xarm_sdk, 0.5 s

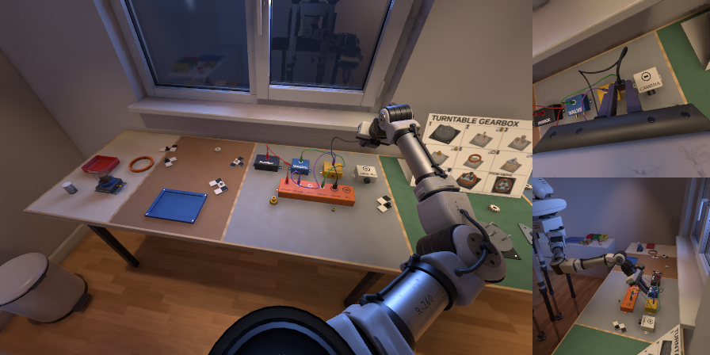R 959 -243 964, 63 -1 -78, -12 -99 -9, 16. Base. Head 10 44. Camera 251 14 1409, 71 12 -69, 17 -98 0
arm.set_servo_cartesian([959.4, -242.6, 963.5, -173.7, -38.8, -10.8])
arm.set_gripper_position(121)
base.move(0.0, 0.0, 0.0)
head.move(9.9, 44.0)

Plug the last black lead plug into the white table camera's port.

arm.set_servo_cartesian([990.1, -302.0, 881.1, -179.5, -51.1, -0.9])
arm.set_gripper_position(0)
base.move(0.1, 0.2, 0.0)
head.move(10.1, 44.0)
